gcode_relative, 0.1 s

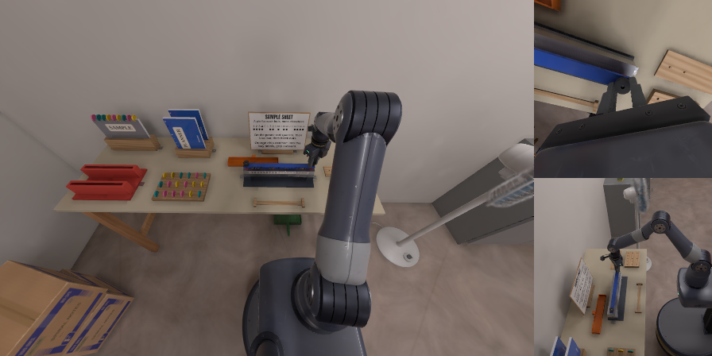R 584 -62 109, 0 0 -100, 56 -83 0, 25. Base. Head 0 52. Camera 17 153 723, 61 0 -79, 0 -100 0

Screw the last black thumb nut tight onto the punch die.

G91 G1 X0.0 Y0.0 Z0.0 A0.2 B0.0 C-7.6 S16.8
